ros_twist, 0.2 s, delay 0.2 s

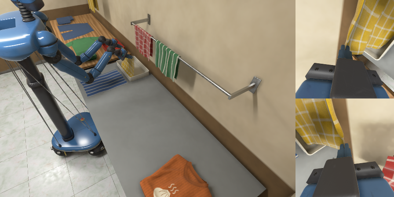R 718 -62 255, 83 0 -56, 56 0 83, 3. L 719 178 255, 83 0 -56, -56 0 -83, 3. Base. Camera 129 -1434 1133, 35 62 -70, 87 -50 -1

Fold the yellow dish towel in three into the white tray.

right_twist: {linear: {x: 0.055, y: 0.005, z: -0.044}, angular: {x: 0.00, y: 0.00, z: 0.00}}
right_gripper: {position: 0.005}
left_twist: {linear: {x: 0.058, y: 0.000, z: -0.047}, angular: {x: 0.00, y: 0.00, z: 0.00}}
left_gripper: {position: 0.000}
cmd_vel: {linear: {x: 0.000, y: 0.000}, angular: {z: 0.00}}
